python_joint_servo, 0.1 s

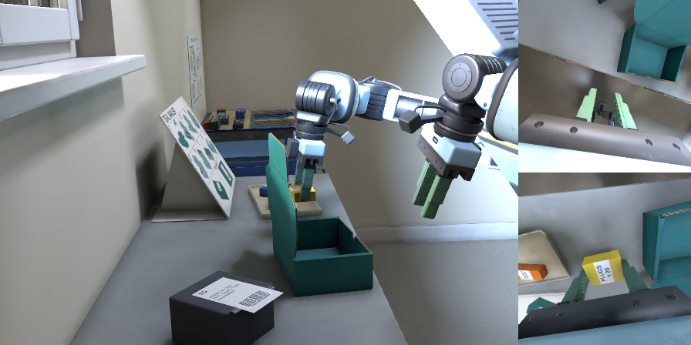R joints 139 34 -91 92 -87 93 -125, 587 -175 922, 16 -3 -99, -5 100 -3, 56. L joints 151 61 -86 122 -73 88 -114, 455 229 999, 26 -22 -94, 0 -97 22, 30. Torso joints 281. Base. Camera 788 1132 1282, -8 -97 -23, -99 9 -4
right.servo_j([2.420, 0.594, -1.582, 1.603, -1.521, 1.623, -2.185])
right.gripper.move(0.056)
left.servo_j([2.633, 1.062, -1.497, 2.129, -1.269, 1.528, -1.987])
left.gripper.move(0.030)
torso.move(0.281)
base.move(0.000, 0.000, 0.000)

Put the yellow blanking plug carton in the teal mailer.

right.servo_j([2.405, 0.461, -1.550, 1.535, -1.524, 1.591, -2.131])
right.gripper.move(0.051)
left.servo_j([2.632, 1.064, -1.497, 2.129, -1.268, 1.527, -1.988])
